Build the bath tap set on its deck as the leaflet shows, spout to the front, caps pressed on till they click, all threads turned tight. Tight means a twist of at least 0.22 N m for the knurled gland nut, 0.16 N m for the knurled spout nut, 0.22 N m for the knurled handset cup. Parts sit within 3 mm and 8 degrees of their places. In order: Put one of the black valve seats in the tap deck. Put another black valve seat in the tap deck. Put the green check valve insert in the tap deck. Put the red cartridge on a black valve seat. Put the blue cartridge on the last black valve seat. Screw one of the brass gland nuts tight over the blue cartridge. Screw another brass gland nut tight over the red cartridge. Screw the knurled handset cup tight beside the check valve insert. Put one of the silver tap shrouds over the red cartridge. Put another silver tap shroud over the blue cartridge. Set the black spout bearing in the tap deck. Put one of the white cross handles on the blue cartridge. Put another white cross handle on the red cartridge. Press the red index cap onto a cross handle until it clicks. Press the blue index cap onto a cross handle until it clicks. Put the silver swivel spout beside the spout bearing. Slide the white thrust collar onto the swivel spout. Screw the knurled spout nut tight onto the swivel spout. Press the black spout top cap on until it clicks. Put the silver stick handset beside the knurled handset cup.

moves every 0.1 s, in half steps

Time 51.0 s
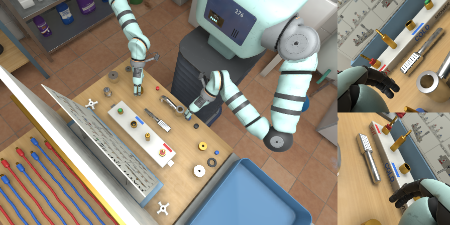C567 R482708366500600500485500401057t512504604i520574605m505574605e455637452 L543702333500600500569500572045t513490605i520432605m505432605e606655293

R494526517
R499510504
hold
hold
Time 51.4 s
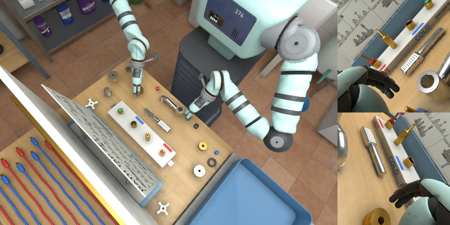C567 R481711368500600500485500401057t512504604i520574605m505574605e455638453 L543702333500600500569500572045t513490605i520432605m505432605e606655293

L500516503t500498500i500502500m500502500
L500534503t500495500i500505500m500505500
R500500503 L500544503i500505500
L500546503t500495500i500505500m500505500e503504503
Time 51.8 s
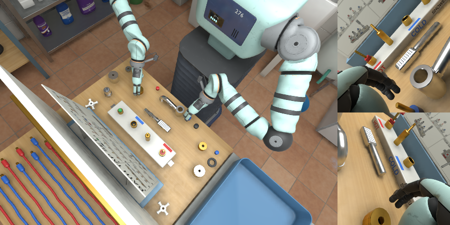C567 R481711368500600500485500401057t512504604i520574605m505574605e455638453 L543708333500600500569500572038t513487605i520435605m505436605e607656295

L500540503t500495500i500505500m500505500e501502501
L500532503t500495500i500505500m500505500e503502500
L500520503t500495500i500505500m500505500e503500500
R500498503 L500512503t500495500i500505500m500505500e504498499
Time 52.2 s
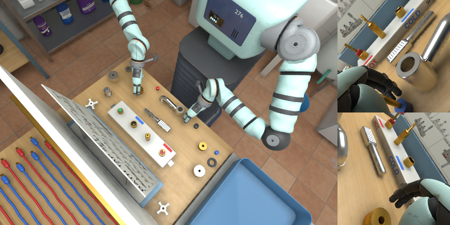C567 R481712368500600500485500401057t512504604i520574605m505574605e455638453 L543716333500600500569500572027t513481605i520441605m505441605e606658295

Lt500495500i500505500m500505500
Lt500495500i500505500m500505500
Lt500495500i500505500m500505500
Lt500494500i500505500m500505500
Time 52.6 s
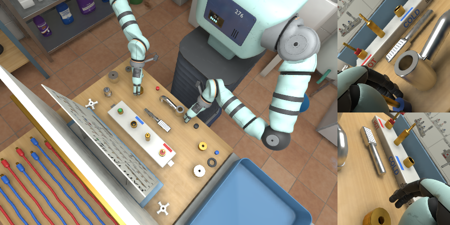C567 R481711368500600500485500401057t512504604i520574605m505574605e455638453 L543717333500600500569500572017t513477605i520447605m505447605e606658296

Lt500497499i500501500m500501500
Lt501489497i499503499m500503498
Lt502482493i498507497m499507496
L500496503t502477491i498510496m499510495
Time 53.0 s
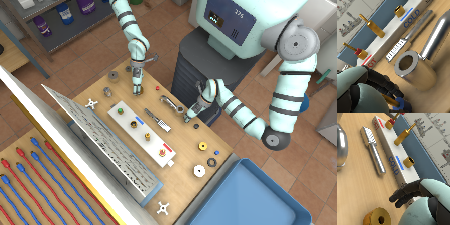C567 R482711368500600500485500401057t512504604i520574605m505574605e455638453 L543717333500600500569500572015t513475605i520447605m505447605e606658295

L499478501t502479492i498511496
L492460497i498512496m500511495
L465452482499508499500
L435452466499518499500t500480493i499508498m500513495e463438463
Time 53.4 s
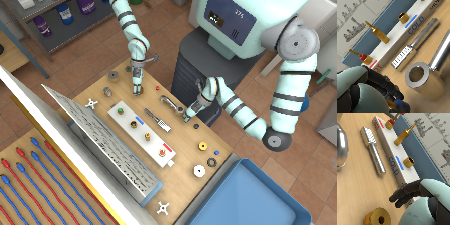C567 R482711368500600500485500401057t512504604i520574605m505574605e455638453 L540710331500600500571500571012t514473604i520450604m505447605e605655293

L414458462500526500500e453426462
L404464466500532500500e452432472
L402470474500534500500e453444482
L402474479501536501500e453452490
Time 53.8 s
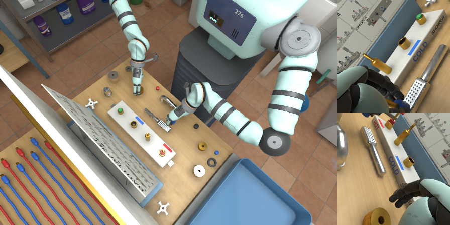C567 R481711368500600500485500401057t512504604i520574605m505574605e455638453 L519702323501600499585500553012t514473604i520450605m505446606e592641288

L400478485501538501500e450456496
L398480489500538500500
L395482492500536500500
L395486498501532501500
